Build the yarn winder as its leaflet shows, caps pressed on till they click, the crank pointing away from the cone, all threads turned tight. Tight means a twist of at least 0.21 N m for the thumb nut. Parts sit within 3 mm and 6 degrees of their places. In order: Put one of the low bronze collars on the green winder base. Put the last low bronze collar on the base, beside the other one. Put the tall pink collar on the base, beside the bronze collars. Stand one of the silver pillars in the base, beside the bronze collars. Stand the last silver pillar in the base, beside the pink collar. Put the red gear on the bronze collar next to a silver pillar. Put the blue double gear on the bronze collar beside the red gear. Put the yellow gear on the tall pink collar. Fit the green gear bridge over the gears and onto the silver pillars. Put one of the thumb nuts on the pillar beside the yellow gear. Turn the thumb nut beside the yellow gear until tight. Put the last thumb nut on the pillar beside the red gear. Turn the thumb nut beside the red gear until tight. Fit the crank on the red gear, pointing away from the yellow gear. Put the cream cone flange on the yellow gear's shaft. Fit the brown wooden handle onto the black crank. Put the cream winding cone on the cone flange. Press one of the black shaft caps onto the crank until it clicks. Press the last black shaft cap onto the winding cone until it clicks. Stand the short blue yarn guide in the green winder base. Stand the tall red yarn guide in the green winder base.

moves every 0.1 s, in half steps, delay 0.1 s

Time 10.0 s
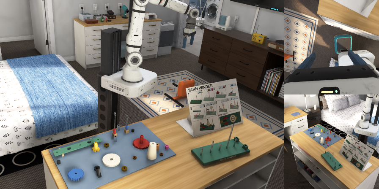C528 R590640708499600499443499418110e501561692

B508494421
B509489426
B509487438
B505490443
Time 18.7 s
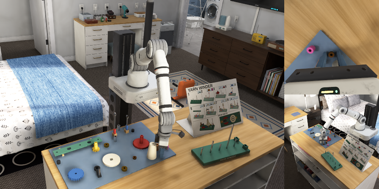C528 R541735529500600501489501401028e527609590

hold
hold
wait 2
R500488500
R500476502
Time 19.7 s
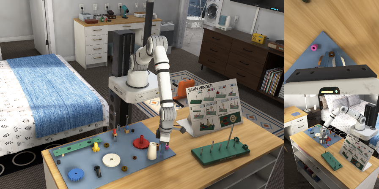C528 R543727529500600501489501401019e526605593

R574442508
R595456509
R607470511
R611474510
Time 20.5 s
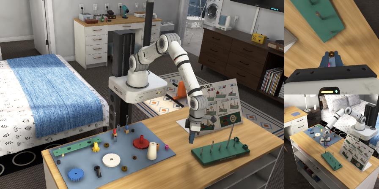C528 R580712533499600501490501401019e543603601

R607476511
R603478510
R584482509
R564486508
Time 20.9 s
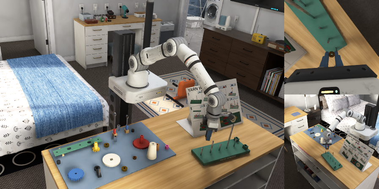C528 R601707534499600501490501400019e553608603

R539492504
R523494502
hold
hold
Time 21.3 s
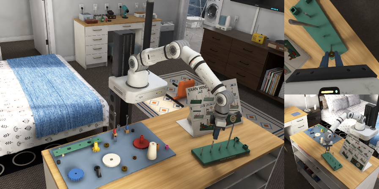C528 R609705535500600501490501401019e558612604

hold
hold
hold
R500498500
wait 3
R498510500
R496520503
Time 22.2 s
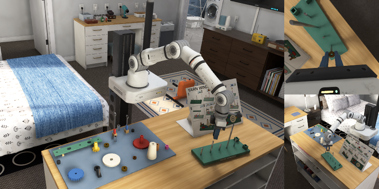C528 R609705535500600501490501400019e558612604

R496524503
R498520502
R498514500
R500514500
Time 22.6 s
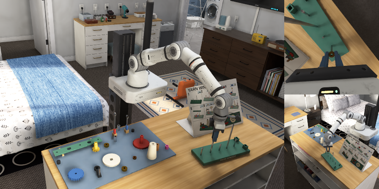C528 R608710536500600501490501400019e558613603

R500512500
R500514500
R498518500
R500528500
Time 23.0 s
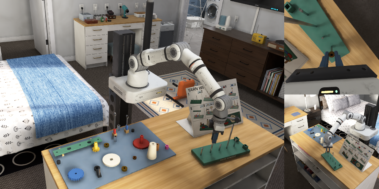C528 R608712535500600501490501400019e559614603

R500542500
R500552500
R500556500
R500558500
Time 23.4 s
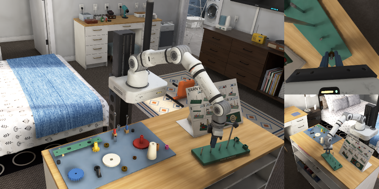C528 R608721535500600501490501400018e560618601

R500548500
R500538500
R500522500
R500514500
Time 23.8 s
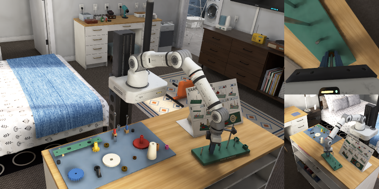C528 R608731535500600501490501400018e561624599

hold
hold
R498502500500500500512
hold
hold
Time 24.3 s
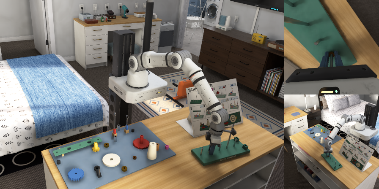C528 R608732535500600501490501400018e562625599

hold
R500500500
R500490500
R500478500
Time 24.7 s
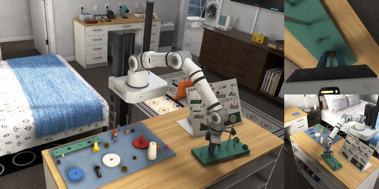C528 R608732535500600501490500400030e562625599

R500462500
R500448502
R496426501
R488410498
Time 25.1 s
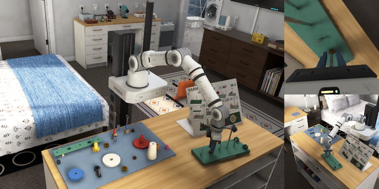C528 R608725535500600501490501400030e561621600

R465416494
R440434490500502500504
R413456486500504502500
R396468482500506502507
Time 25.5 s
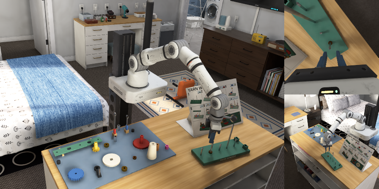C528 R602709534500600500490500401030e555610603

R388478482500506500500
R388482482500506500500
R388486482500506500500
R386488482500506502500
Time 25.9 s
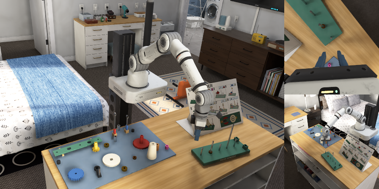C528 R580704531500600500486500401037e543601603

R385492480500506502500
R386496482500506500500
R386500482500506500500
R386506482500506500500
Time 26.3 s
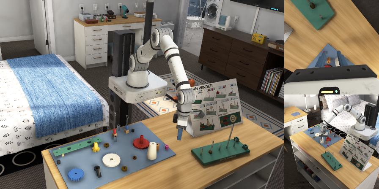C528 R558703527500600500482500402037e531596602

R385512480500506502500
R388520482500506502500
R390524481500506502500
R390528481500506500500
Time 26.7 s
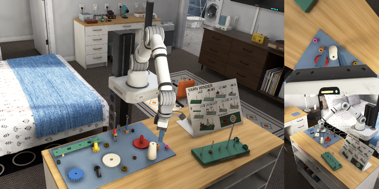C528 R535705524500600501477501403037e520595599

R392536483500506500500
R400546484500506500500
R423560486
R446570491
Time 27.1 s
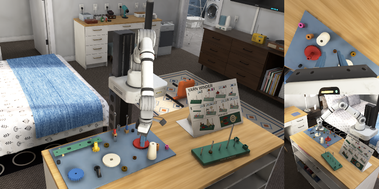C528 R513712520500600501473501404037e510599595

R473562496498502502500
R490544500
R498522500
R498508500500500500500
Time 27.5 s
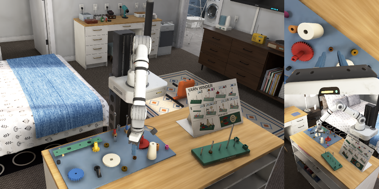C528 R506724519500600501472500404037e506606590

R500500500
hold
hold
hold
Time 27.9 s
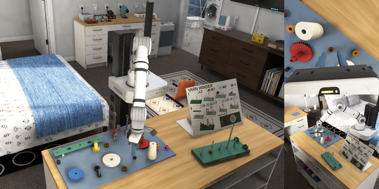C528 R506725519500600501472500404037e506606589

R500512502
R501526506
R501540506
R501542504
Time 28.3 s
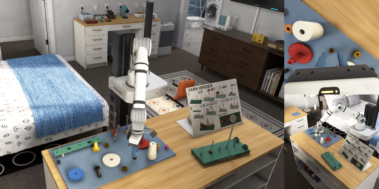C528 R506728520500600501472501404037e506608588

R500534500
R500522500
R500508500
hold
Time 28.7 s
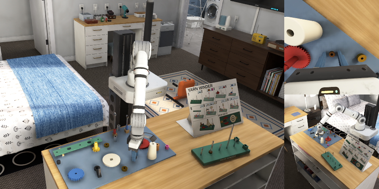C528 R506735520500600501472500404037e506611586

hold
R500500500
hold
R500500500500500500463
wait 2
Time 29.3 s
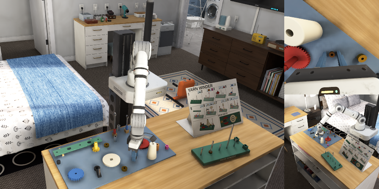C528 R506735520500600501472500404029e506612586

hold
hold
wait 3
R500490500
R500478500
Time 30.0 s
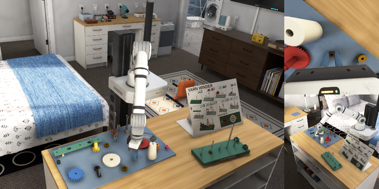C528 R506735520500600501472500404018e506612586

R500460500
R500446500
R504426501
R511412502
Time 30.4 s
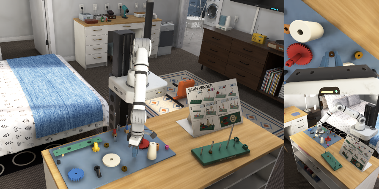C528 R506728520500600500472500404018e506607589

R534414507
R559428513
R588448516
R602462520
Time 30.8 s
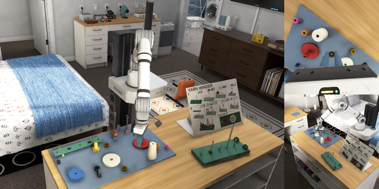C528 R512712521500600500472500404018e510598595

R609470521
R611474521
R611474521
R611478523
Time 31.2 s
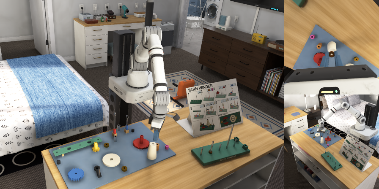C528 R534705525499600500472500404018e520594600

R611480523
R613482522500498498500
R613486522
R613490522
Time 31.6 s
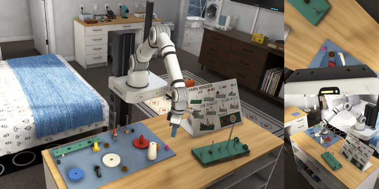C528 R556701529499600500472500404018e530594604

R613494522
R613496522
R613502522
R611508523
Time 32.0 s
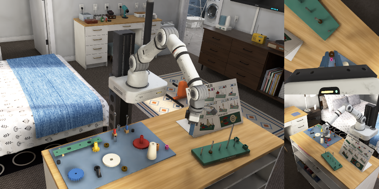C528 R579699533499600500473500404018e542597606

R611512523
R611514523
R611520523
R607526521
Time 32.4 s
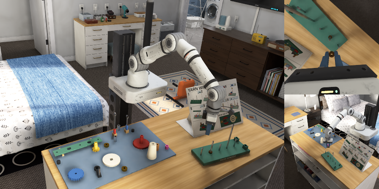C528 R601701538499600500473500404018e553604606

R588542518
R565556514
R535556506
R517546503
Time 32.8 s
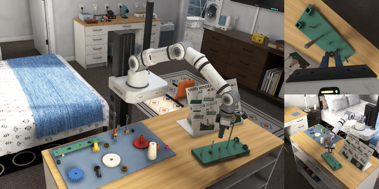C528 R620709541499600500473500404018e564615606

R504530501500498500500
R500518502
R500508500
hold
